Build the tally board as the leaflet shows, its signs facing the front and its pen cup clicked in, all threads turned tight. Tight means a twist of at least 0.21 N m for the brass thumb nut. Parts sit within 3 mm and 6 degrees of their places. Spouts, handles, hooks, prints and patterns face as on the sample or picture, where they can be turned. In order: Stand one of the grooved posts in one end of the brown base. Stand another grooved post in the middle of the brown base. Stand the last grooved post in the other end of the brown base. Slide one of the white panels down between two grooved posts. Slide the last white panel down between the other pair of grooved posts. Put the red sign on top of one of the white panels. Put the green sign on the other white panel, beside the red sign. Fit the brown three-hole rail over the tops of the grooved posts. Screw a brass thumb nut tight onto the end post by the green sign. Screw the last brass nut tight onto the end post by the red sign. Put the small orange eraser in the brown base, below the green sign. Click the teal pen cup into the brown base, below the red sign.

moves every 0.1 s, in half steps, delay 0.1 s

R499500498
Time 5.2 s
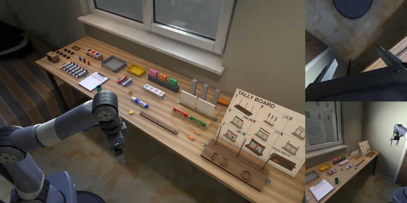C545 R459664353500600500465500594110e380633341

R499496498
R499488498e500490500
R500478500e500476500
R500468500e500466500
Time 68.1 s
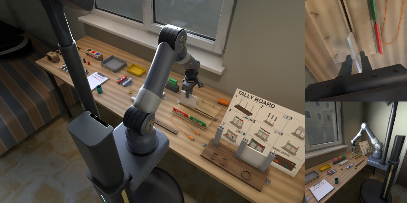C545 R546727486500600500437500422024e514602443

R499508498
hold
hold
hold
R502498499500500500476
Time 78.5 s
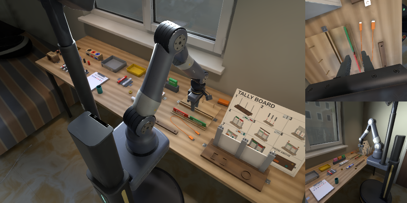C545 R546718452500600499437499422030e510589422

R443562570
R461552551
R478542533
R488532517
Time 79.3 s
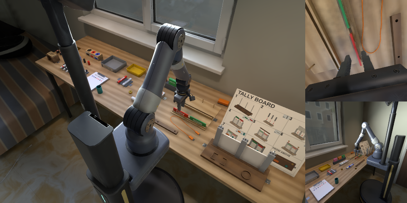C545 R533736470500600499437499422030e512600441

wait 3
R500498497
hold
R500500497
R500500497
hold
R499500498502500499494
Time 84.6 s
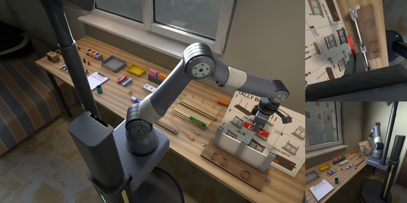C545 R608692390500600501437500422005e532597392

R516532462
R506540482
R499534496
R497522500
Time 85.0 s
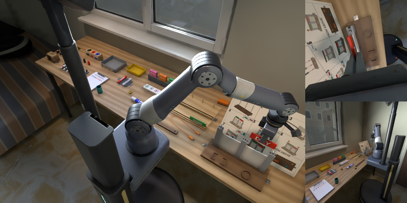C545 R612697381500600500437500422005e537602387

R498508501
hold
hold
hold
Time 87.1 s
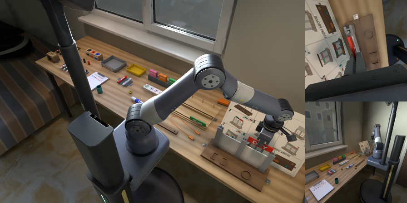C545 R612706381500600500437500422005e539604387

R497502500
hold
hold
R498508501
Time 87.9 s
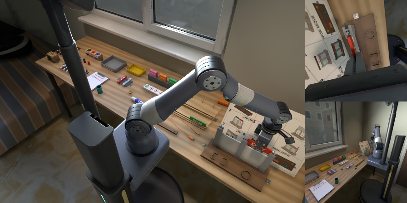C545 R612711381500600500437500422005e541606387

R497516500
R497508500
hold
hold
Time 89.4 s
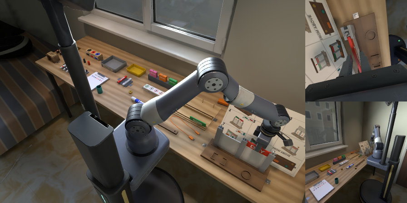C545 R612714381500600500437500422021e542607387

R495438514
R491440527
R488450543
R481464560
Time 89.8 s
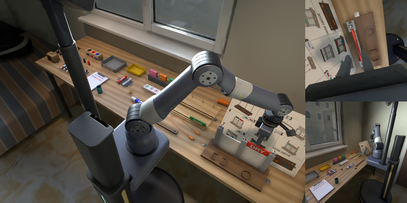C545 R611702384500600500437500422030e537602389

R475474575
R465486591
R457500600
R446512603
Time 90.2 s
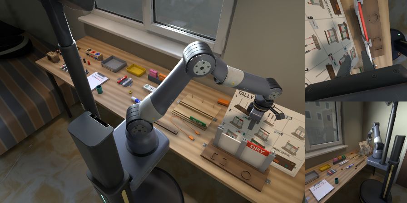C545 R605696403500600500437500422030e531597396

R435520605
R428526600
R423532593
R415540587
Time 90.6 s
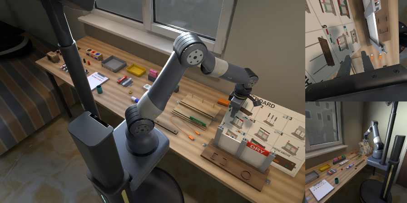C545 R591701425500600500437500422030e525593406

R412544576
R417548565
R424550552
R429558543
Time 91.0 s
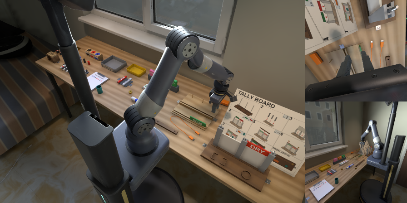C545 R572711441500600500437500422030e520592414

R440560534
R450564527
R459568519
R473562511
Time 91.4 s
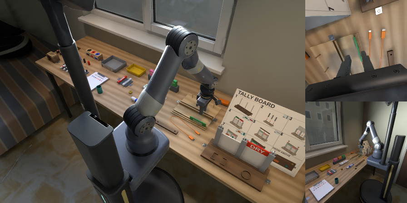C545 R560725449500600500437500422030e520595422

R487548505
R494536502
R497522500
R500510500
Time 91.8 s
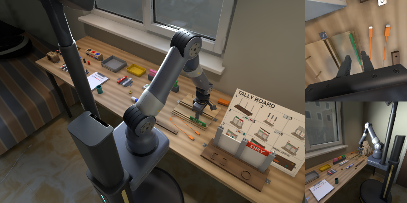C545 R557735450500600500437500422030e525600428

hold
hold
R499498498
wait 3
R500500497
hold
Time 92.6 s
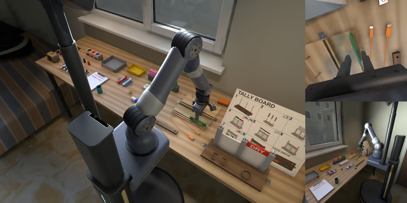C545 R557736450500600500437500422030e526601428

hold
hold
R499512498500500500494
R498526501
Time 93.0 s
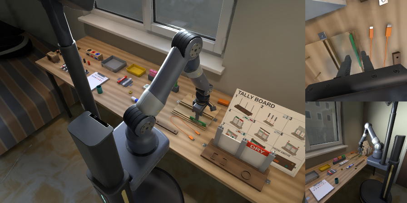C545 R557736450500600500437500422030e526601428

R498536501
R499540498
R499534498
R500522500
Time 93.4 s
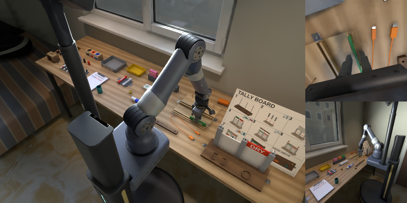C545 R557745450500600500437499422024e530606431

R500510500
hold
hold
R499498498500500500476
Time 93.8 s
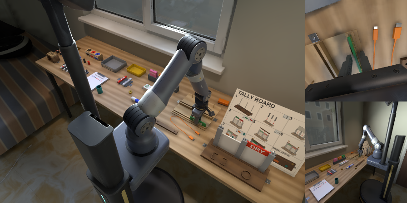C545 R557747450500600500437500422024e532609432

hold
hold
hold
hold
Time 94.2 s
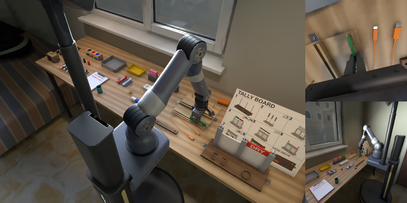C545 R557747450500600500437500422005e532609432

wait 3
R499486498
R502470499
R505448496
R509432493
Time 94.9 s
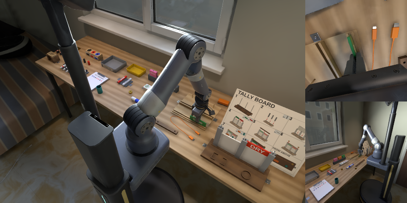C545 R557744450500600500437500422005e530607431

R520420490
R533418484
R547420476
R557422466
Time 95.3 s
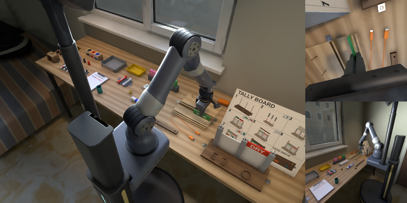C545 R560730449500600500437500422005e523597423

R564424455
R566428445
R565432434
R558436422
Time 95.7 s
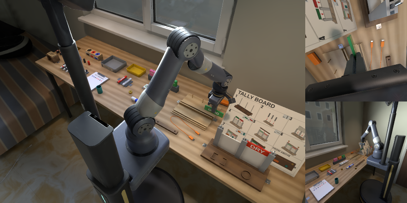C545 R575711439499600500437500422005e521592413

R550440408
R539446401
R523460400
R512470402
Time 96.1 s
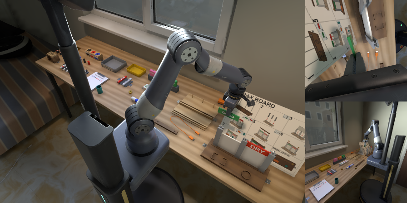C545 R586698420499600500437500422005e519590403

R504492421
R499512440
R498528466
R497536487
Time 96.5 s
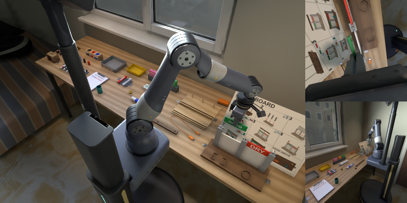C545 R588696402500600500437500422005e518589396

R498532497
R500520500
R500510500
hold
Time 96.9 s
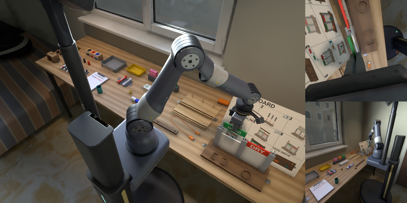C545 R588702400500600500437500422005e522590396

hold
hold
R498502501
R497506500
R497510500501500502500
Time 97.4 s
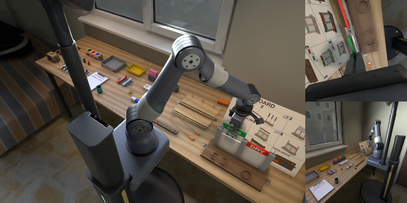C545 R588703400500600500437500422005e522591396

R497510500502500503500
R498510501
R500510500
R500510500
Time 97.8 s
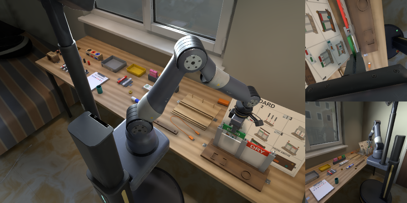C545 R588705400498600501437500422005e524592396

hold
R497500500
hold
hold
R500508500
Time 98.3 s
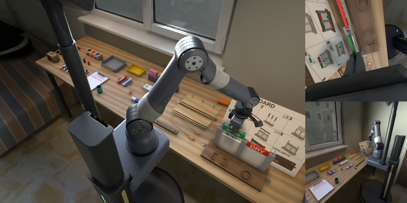C545 R587706400498600501437500422005e524592396

R500520500
R500528500
R500530500
R497524500
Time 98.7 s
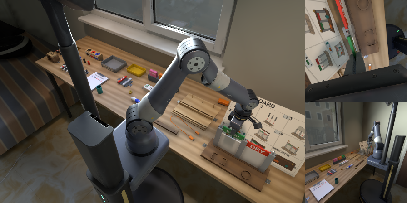C545 R588710400498600501437500422005e527594396

R497516500
R500506500
R500502500
hold
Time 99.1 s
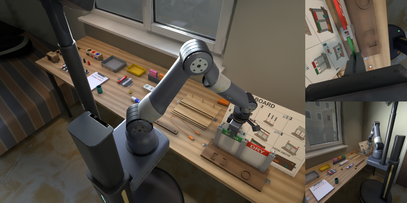C545 R588714400498600501437500422005e529595396

hold
R499500498500500500516
hold
R498500501
hold
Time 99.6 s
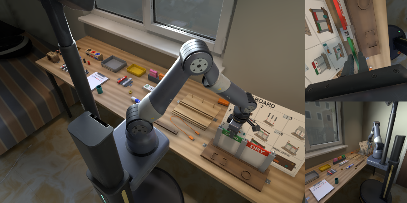C545 R587714400499600501437500422019e529595396

hold
hold
R499484498500500500527
R499468498
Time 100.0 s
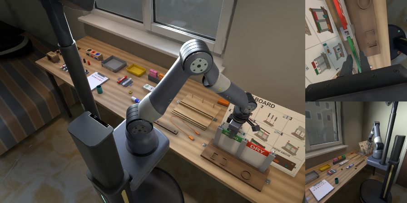C545 R587714400498600501437499422021e529595396

R494450502
R488440507
R474444515
R459454522
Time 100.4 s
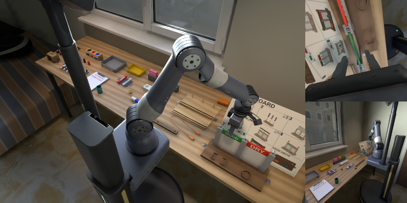C545 R586705401499600501437500422048e523591396

R443468532
R431480542500498500500
R417494550
R405504554
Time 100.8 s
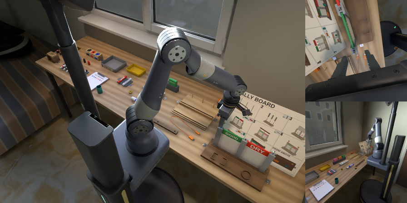C545 R573697409499600500438500422048e510585398

R399514559
R394522563
R393530564
R396534561502498499500
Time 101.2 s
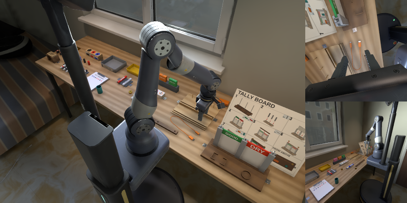C545 R553700421499600500438499422048e497581401

R393538564
R397540563
R397546563
R402550559
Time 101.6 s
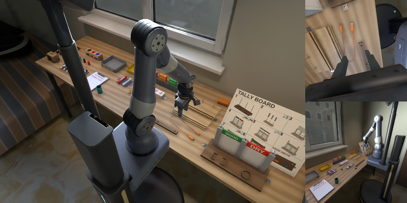C545 R530708434500600500439500421048e491580405

R406554556501498502500
R415556551
R426562545
R434570542
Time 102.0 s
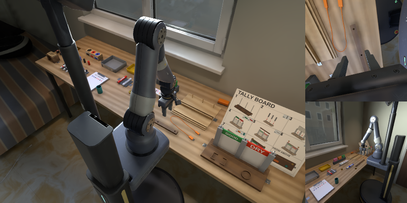C545 R508721447500600500439500420048e492583418

R448572534
R461568525
R474562515
R486552508
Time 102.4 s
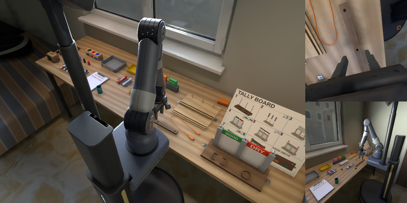C545 R497736454500600500439500420048e493592439

R495538504
R498522501
R500510500
R500502497500498500500
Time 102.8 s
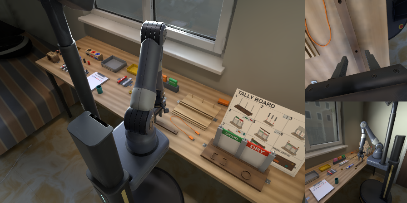C545 R496743455500600500439500421048e495600450

R500500497
hold
R502502499500500500494
R500510497
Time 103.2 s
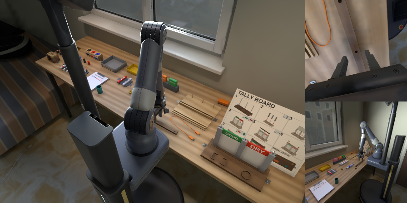C545 R496744455500600500440500420048e495600450

R502518496
R502526496500502500500
R500532497
R500528500
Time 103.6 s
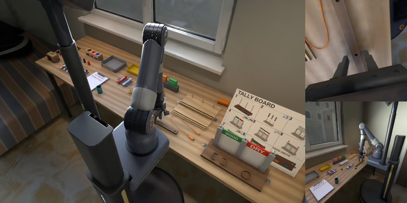C545 R496748454500600500439500420042e496604454

R500518500
R500508497
hold
hold
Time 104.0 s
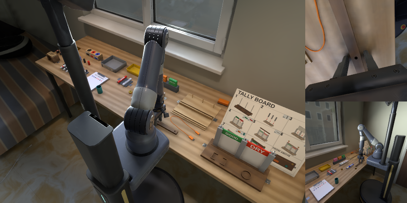C545 R496752454500600500439500421042e498609458

hold
R502500499500500500460
R502500499500500500460
R502500499500500500462
hold
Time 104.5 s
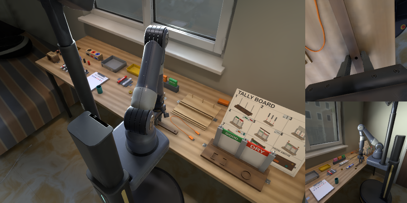C545 R496752454500600500439500421029e498609458

hold
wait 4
R500484497
R502466496
R505444491
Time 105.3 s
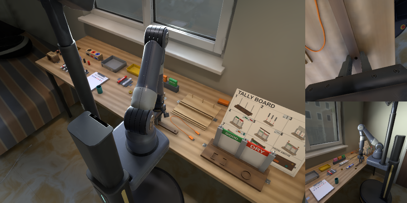C545 R496752454500600500439500421023e497607457

R510428484
R520420474
R530422464
R541426452
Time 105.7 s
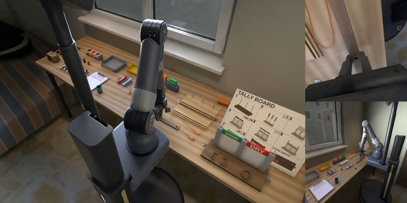C545 R498739452500600500439500421023e495594441

R550430443
R559434436
R565440431499502498500
R574446429
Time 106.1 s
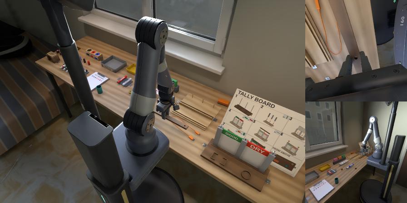C545 R509721440499600500439500421023e493583416

R581452429
R592456426
R599458422
R603462427
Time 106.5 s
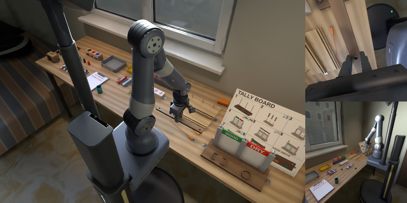C545 R526710424499600501438500421023e488579401

R610464429
R612468432
R614470438
R616470444497502500500
